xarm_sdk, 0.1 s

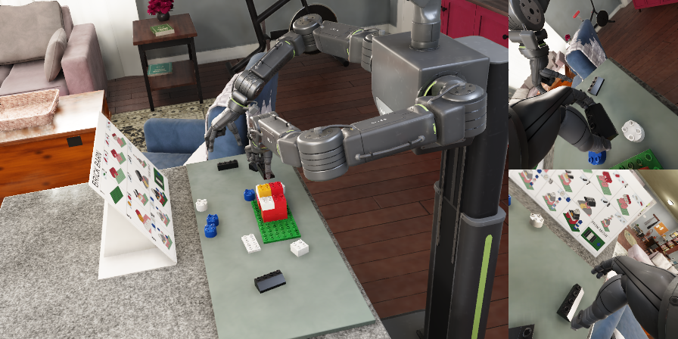R 520 -334 91, 0 0 -100, 100 0 0, 77, tips 13 -5 105, 20 84 105, 5 84 105, -8 34 55, -18 33 50. L 436 -158 83, 1 1 -100, -7 100 1, 57, tips 12 -5 105, 20 -76 106, 5 -75 105, -8 -35 48, -18 -35 43. Base. Camera 670 1156 853, -13 -86 -50, -97 21 -9
right.set_servo_cartesian([519.7, -333.8, 91.1, -180.0, 0.0, 89.7])
right.set_gripper_position(809)
right.move_thumb(12.8, -5.4, 104.5)
right.move_index(20.3, 83.8, 105.5)
right.move_middle(5.3, 84.0, 105.3)
right.move_ring(-8.3, 34.0, 55.4)
right.move_little(-17.5, 32.9, 50.0)
left.set_servo_cartesian([435.9, -158.4, 83.2, 179.4, 0.7, -176.2])
left.set_gripper_position(606)
left.move_thumb(12.4, -5.4, 104.9)
left.move_index(19.9, -75.5, 106.0)
left.move_middle(5.3, -75.5, 105.2)
left.move_ring(-8.2, -34.7, 48.0)
left.move_little(-18.3, -34.9, 43.4)
base.move(0.0, 0.0, 0.0)

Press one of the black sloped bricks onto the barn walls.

right.set_servo_cartesian([519.6, -334.2, 91.0, -180.0, 0.0, 89.7])
right.set_gripper_position(807)
right.move_thumb(12.9, -5.3, 104.5)
right.move_index(20.1, 83.0, 105.5)
right.move_middle(5.3, 84.2, 105.3)
right.move_ring(-8.3, 34.1, 54.9)
right.move_little(-17.3, 32.9, 50.0)
left.set_servo_cartesian([438.0, -137.7, 107.5, 179.6, 0.0, -153.2])
left.set_gripper_position(450)
left.move_thumb(13.4, -28.4, 102.9)
left.move_index(18.9, -65.5, 106.0)
left.move_middle(5.3, -63.5, 104.2)
left.move_ring(-8.2, -35.0, 47.7)
left.move_little(-18.1, -35.0, 43.2)
